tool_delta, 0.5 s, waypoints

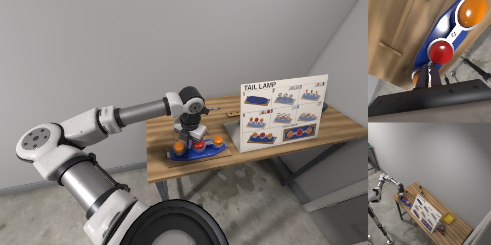R 20 458 323, 0 100 1, 85 1 -53, 8. Base. Camera 533, 0 71 70, 100 0 0

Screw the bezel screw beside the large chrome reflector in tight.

R500500500500500490492 B500500500
